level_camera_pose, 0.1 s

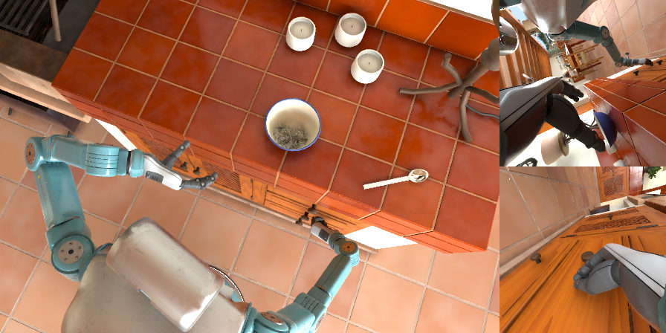R 274 1488 171, 21 82 53, -93 0 37, 0, tips 15 41 124, 21 50 126, 4 49 124. L -133 882 251, 71 42 56, -62 0 78, 95, tips 15 8 124, 21 -102 126, 5 -102 126. Camera 1857, -1 97 26, 100 1 0
R568872293521582553407500537000t500500500i500500500m500500500 L467720313571542556438500578095t500500500i500500500m500500500

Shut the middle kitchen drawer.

R569872294521582553407500537000t500503499i500497499m500500501
